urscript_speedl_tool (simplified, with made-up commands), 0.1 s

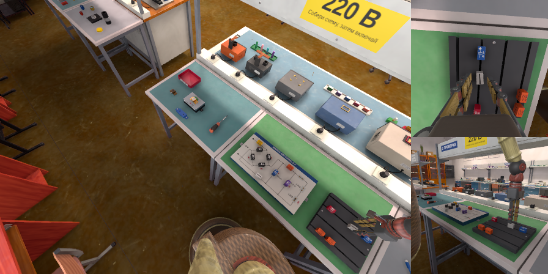R 762 977 -10, 0 100 0, -64 0 -77, 40. Base. Camera 1055, 0 89 45, 100 0 0

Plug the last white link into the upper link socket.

speedl(in_tool([0.004, -0.005, 0.079, 0.00, 0.00, 0.00]), a=5)
rq_move(177)
set_base([0.000, 0.000, 0.00])
